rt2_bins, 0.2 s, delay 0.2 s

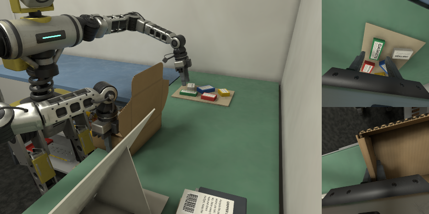R 403 -49 17, 0 0 -100, -9 100 0, 9. L 390 541 81, 24 5 -97, -21 98 0, 58. Base. Camera 916 -540 511, -48 76 -44, 85 53 0

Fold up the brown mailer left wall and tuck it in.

0 128 128 128 128 128 128 255 132 129 115 128 128 128 120 128 128 128
